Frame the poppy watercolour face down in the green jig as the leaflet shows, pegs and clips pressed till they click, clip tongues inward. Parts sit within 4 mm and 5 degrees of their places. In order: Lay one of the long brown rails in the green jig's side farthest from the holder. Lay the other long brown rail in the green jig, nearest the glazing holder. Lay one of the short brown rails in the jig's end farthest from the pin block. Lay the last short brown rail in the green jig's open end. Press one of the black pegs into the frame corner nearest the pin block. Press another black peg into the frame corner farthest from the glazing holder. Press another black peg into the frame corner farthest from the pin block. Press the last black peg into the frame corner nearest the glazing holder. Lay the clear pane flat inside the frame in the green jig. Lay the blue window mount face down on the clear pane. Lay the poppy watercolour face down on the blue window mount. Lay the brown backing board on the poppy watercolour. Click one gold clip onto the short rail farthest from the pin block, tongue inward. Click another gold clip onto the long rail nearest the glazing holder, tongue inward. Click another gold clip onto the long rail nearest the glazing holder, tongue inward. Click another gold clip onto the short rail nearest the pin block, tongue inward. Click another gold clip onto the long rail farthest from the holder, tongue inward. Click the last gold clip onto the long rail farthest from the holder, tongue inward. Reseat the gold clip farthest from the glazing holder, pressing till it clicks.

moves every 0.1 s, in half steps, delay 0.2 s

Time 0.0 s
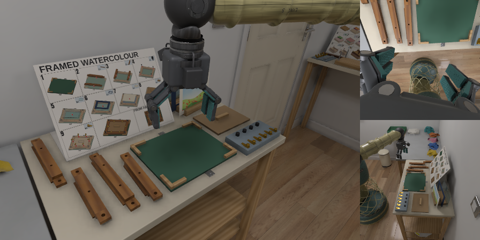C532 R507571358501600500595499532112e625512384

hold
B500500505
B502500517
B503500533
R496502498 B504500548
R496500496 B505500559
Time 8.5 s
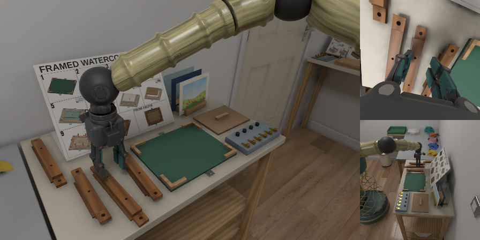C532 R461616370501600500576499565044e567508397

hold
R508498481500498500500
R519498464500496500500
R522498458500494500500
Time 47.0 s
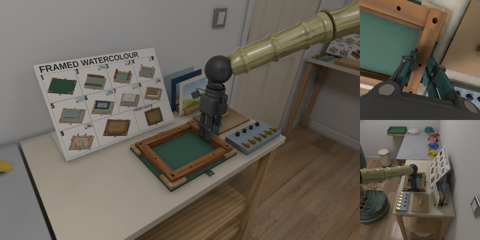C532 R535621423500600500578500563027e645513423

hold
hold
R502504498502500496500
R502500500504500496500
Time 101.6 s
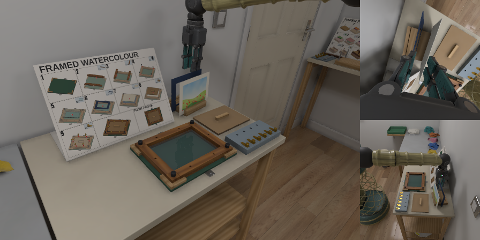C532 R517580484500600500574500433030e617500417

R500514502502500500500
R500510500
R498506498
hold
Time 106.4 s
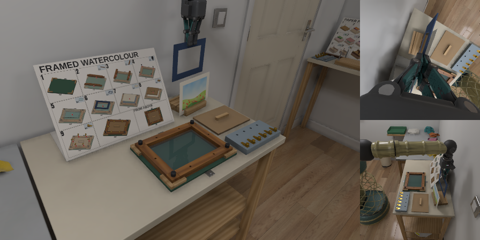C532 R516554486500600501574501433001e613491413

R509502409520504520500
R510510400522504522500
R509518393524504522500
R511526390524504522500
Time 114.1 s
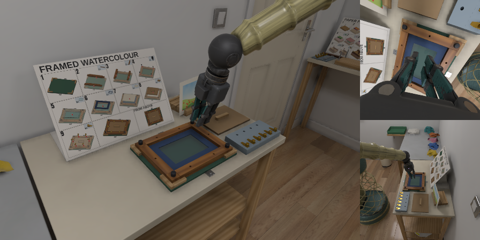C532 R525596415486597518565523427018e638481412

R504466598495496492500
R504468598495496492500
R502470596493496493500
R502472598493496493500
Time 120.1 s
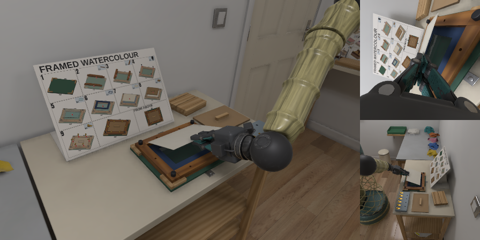C532 R523605390443540572525592469000e620509420

hold
R500498500
hold
R502500500
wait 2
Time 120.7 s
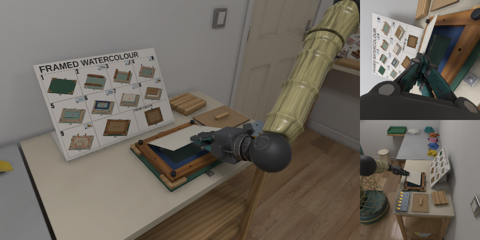C532 R523605390443540572525592469000e620510420

hold
R502512504499498506500
R505524510497498510500
R503526510499498508500
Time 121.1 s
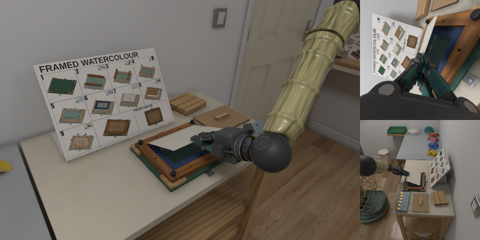C532 R524606390442539572524592469000e621511421

R498522504
R498514502502500502500
R500508504504500502500
R500508504508500499500
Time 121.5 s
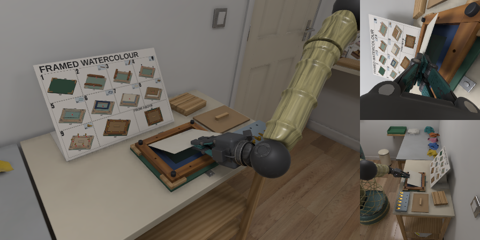C532 R524611392440537571520593469000e622516422

R496510502510500497500
R492512501508500497500
R494514501504500500500
R496510500504500504500
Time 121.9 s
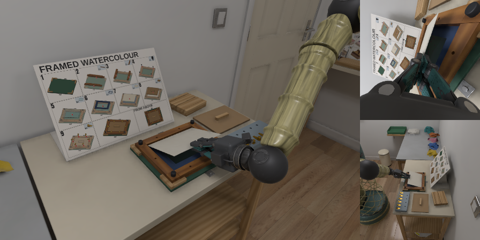C532 R523614393440533573521594474000e618517421

R498506500
R498504500502500502500
R498502500500500500512
R498502502500500500500
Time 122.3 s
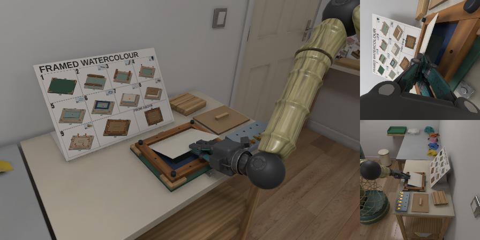C532 R523615393440531574520595476000e616520421

R498500502
hold
R500500500498500498500
R500508500482500486500
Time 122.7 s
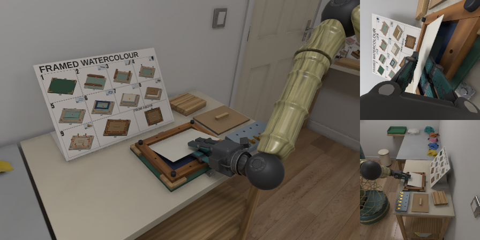C532 R523615393440531574520595476018e616520421

R502514502467502473500
R502508502461502468500
R498504500456500466500
R498498498454498466500
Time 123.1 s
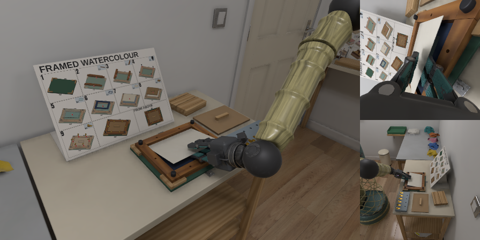C532 R523618393446550568532587462018e619515421

R502496496456498466500e527432485
R504494496461500470500
R501494494463500474500
R501496494470500477500
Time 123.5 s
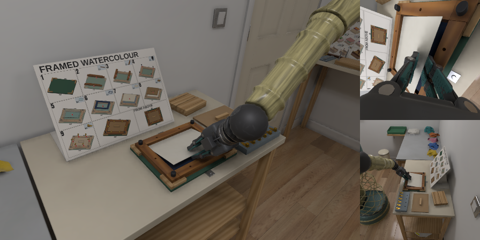C532 R524618393463580548550561438018e626501419

R503496494476500480500
R506494495480500484500
R504492496485500487500
R500494496491500493500
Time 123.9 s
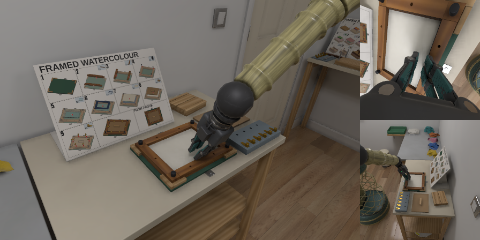C532 R524617392477593530558538428018e626492416

hold
hold
hold
R500478498
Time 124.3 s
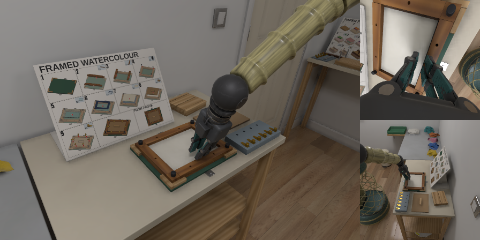C532 R525616391481595525559531426018e625490415

R502460504500500500504e522482496
R513464531496500496500e544490502
R526480564493500495506
R537494585491500493500
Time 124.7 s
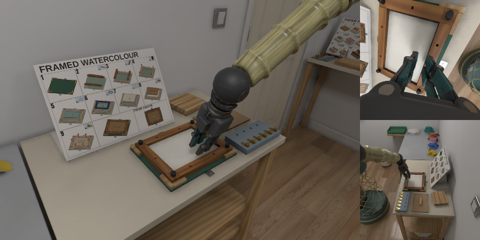C532 R525610392481595524560531426022e628488415

R539500591491500493505
R539502593491500493500
R539504593491500493500
R542504594491500493500
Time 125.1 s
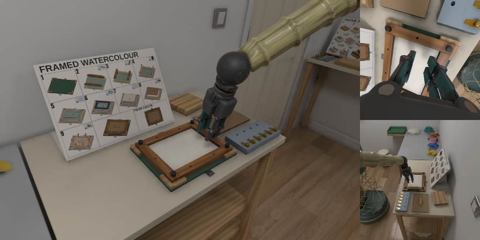C532 R533609411486597518561523424032e641489416

R541504592491500493500
R541504590493500491500
R539504591493500491503e525530508
R537504591491502493500
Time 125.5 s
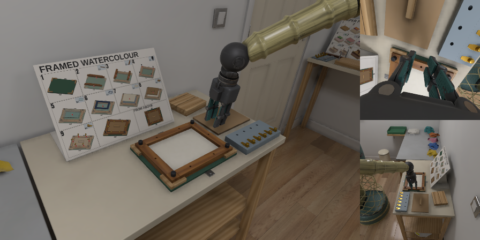C532 R541610431491599510562513423032e651494417

R539504589491502493500
R534506579493500493500
R529508565495500494500
R523510550497500494500
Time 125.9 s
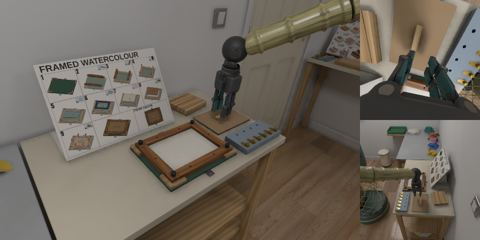C532 R550611453498600502562503422035e656502419

R516512537498500496500
R506516520
R501518506
R498512500
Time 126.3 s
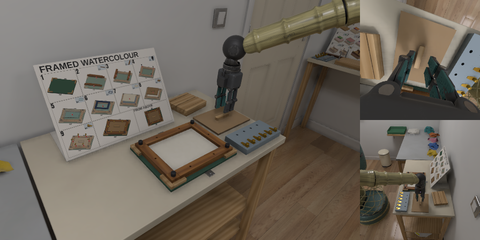C532 R554614461500600500563500422035e655505420

R500506498
hold
R500500498
hold
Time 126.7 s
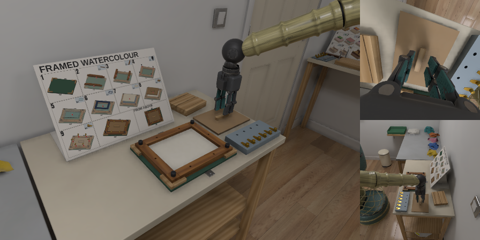C532 R554616462500600500563500422035e654506421

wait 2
R498518496
R496536496500500498500
R496534498
R500522500
R502508498
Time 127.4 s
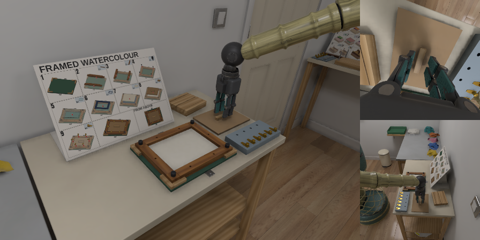C532 R553621461501600500563499422035e652508421

R500502498
hold
R498500498500500500465
hold
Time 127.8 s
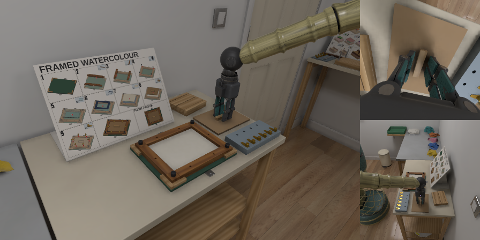C532 R553623461501600500563499422035e652509422

hold
hold
R500498500
hold
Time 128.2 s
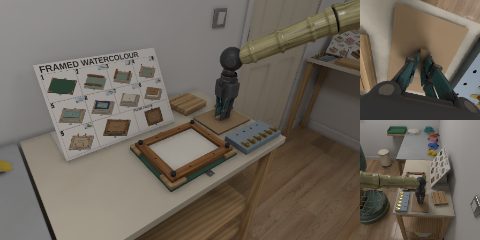C532 R553623461501600500562499422015e652509422

hold
hold
R498478498
R496456496
R486436483
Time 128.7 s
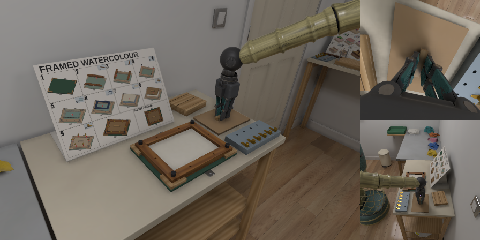C532 R553623461501600500563499422015e652509422

R474430464
R458450442
R444478425
R438496418
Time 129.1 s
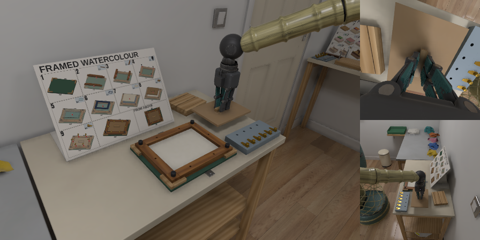C532 R550610456501600501562500422015e653503420

R437500416
R437500414
R437500414
R437502416
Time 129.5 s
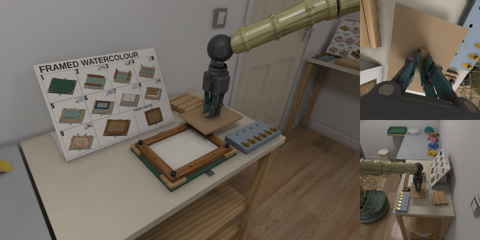C532 R535609436501600501562500422015e641497419

R437502416
R440502420
R444502425
R451504435
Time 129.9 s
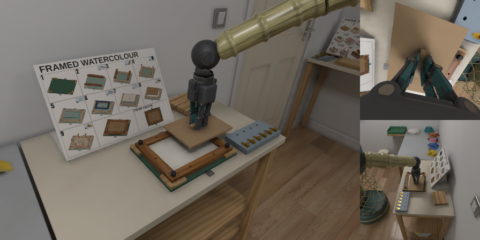C532 R523610419501600501562500422015e630495418

R460504446
R474508464
R486512479
R493512491
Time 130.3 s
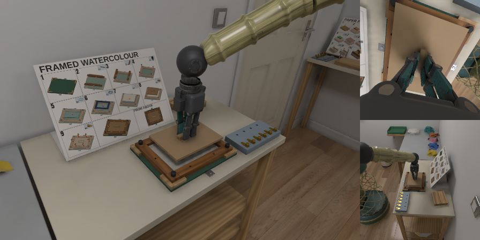C532 R513611406501600501562500422015e618494415

R498508496
hold
hold
hold
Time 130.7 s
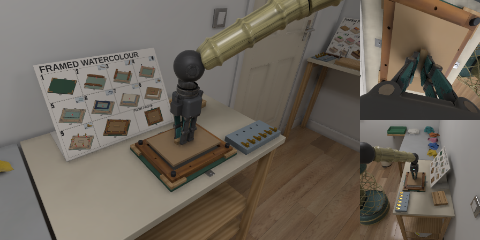C532 R512613404501600500562500422015e615495415

hold
R502498502
hold
hold
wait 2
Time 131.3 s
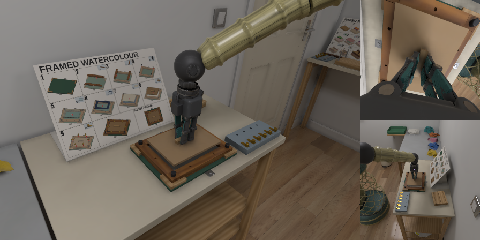C532 R513613405501600500562500422015e616495415

hold
R500506500494500503500
R500512502490500503500
R500514502490500501500
R500514500494500501500
R500510504
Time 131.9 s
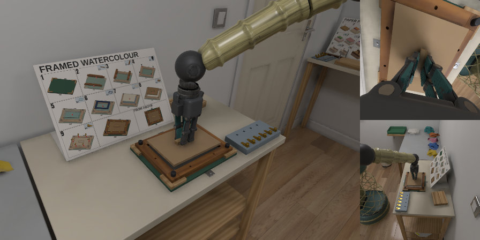C532 R513615405500600496562497422015e617498417

R501504508
R500506504506500499500
R500512498510500501500
R499514494508500499500
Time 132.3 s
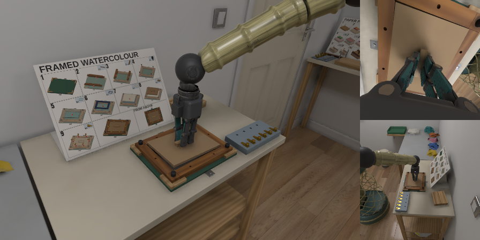C532 R513617406500600494563495422015e618500417

R500510496504500500500
R500506496
hold
hold
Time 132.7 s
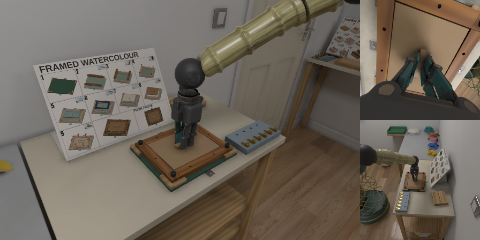C532 R513619405501600500563500422015e614498416

R500502498
R500500498498500502518
hold
hold
hold
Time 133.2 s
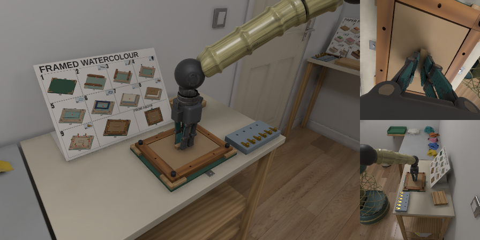C532 R513619405501600500563500422019e615498416

R500496500
R498480500
R504462500500500500497
R532456501
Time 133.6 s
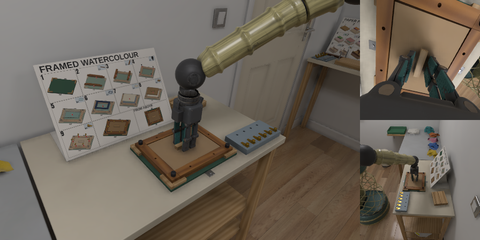C532 R513619405500600500563500422034e616497416

R562464502500500500493
R585478506
R597492506500500498497
R601500506
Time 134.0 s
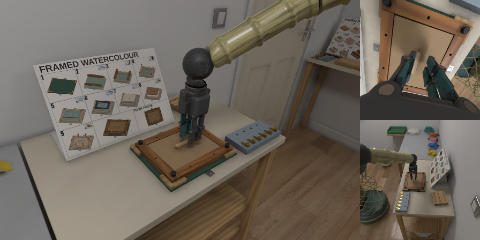C532 R522610406499600500563500422026e629492416

R601500506
R601500506
R599500504500502498500
R589502505
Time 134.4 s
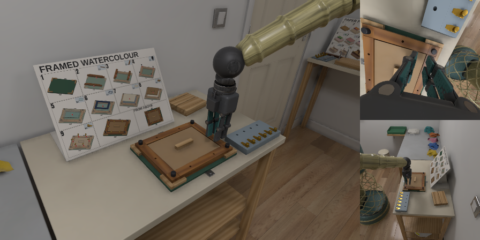C532 R541610407500600500563500422023e646492417

R577504504
R561508504
R544512502
R524516502
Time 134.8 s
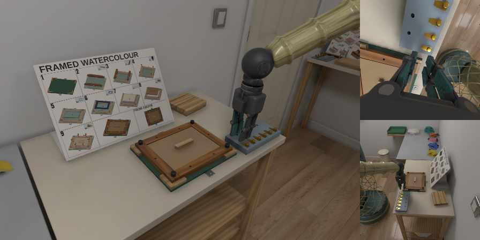C532 R561610409500600500562500422023e666494415

R508516501
R500514500
R498508498
R500504500
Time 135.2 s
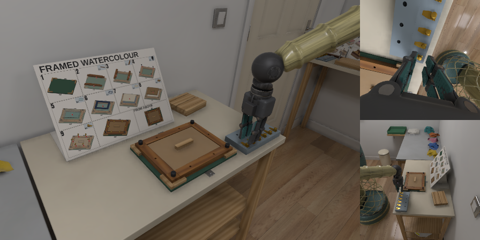C532 R567613409500600500562500422023e671496415

R500500500
hold
R498498498
hold
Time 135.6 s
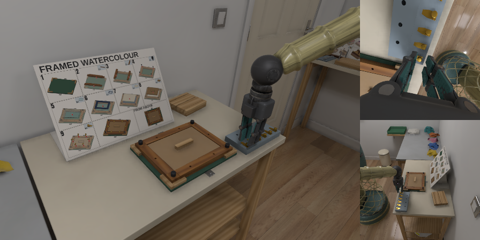C532 R567615410501600500562500422023e671496415

hold
hold
R500512502
R502522504
R502524504
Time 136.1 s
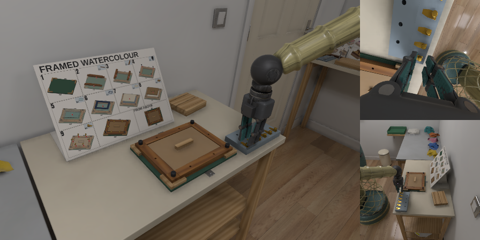C532 R567615409501600500562500422023e671496415

R500518500502502500500
R500512498
R500506498
hold
